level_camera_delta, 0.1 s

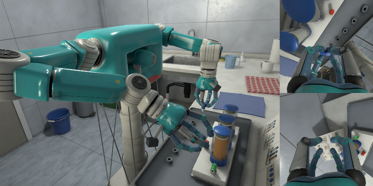R 137 308 375, 77 57 -30, 15 30 94, 33, tips 0 -23 123, 23 0 123, 0 23 123, -23 0 123. L 250 376 691, -2 100 -1, -66 -2 -75, 17, tips 0 14 122, 14 0 123, 0 -16 123, -15 0 123. Base. Camera 566, -3 40 91, 100 7 0

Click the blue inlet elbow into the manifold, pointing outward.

R500500500500500500501t500500500i500500500m500500500r500500500 L550474515500475500485t500488493i480500489m500520488r521500488 B500500500
